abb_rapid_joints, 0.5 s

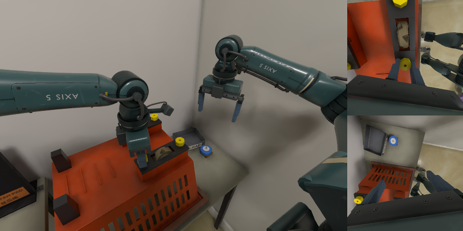R joints 87 70 -71 101 -88 106 -88, 431 -380 365, 0 0 -100, -87 -49 0, 110. L joints 110 -3 -105 85 -68 76 162, 399 -94 321, 0 0 -100, -98 18 0, 27. Torso joints 413. Base. Camera 107 -41 659, 73 -38 -57, -46 -89 0
T_ROB_R: MoveAbsJ [86.9,69.7,-70.7,100.8,-87.7,106.3,-88.2], vmax, fine, tool0;
T_ROB_R: g_MoveTo 110.0;
T_ROB_L: MoveAbsJ [110.3,-2.6,-105.1,85.2,-68.1,76.4,162.4], vmax, fine, tool0;
T_ROB_L: g_MoveTo 26.8;
Set_torso [413.5];
Set_base [0.0,0.0,0.0];

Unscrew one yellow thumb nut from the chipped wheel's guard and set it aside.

T_ROB_L: MoveAbsJ [112.9,-2.2,-102.6,84.1,-65.6,79.6,161.3], vmax, fine, tool0;
T_ROB_L: g_MoveTo 23.8;
Set_base [-0.2,0.0,0.0];
